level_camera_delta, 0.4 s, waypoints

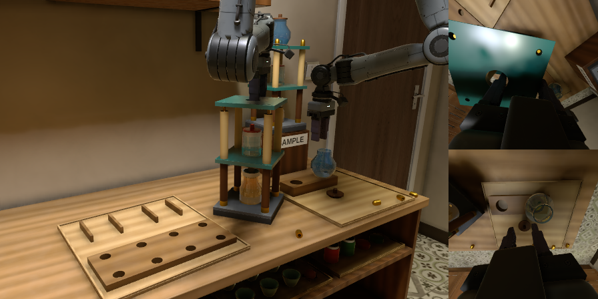R 330 291 1217, 0 100 0, 74 0 67, 36. L 104 145 1106, 0 100 0, 37 0 93, 68. Base. Camera 1292, 0 27 96, 100 -1 0

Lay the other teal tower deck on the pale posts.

L500513499500500500490
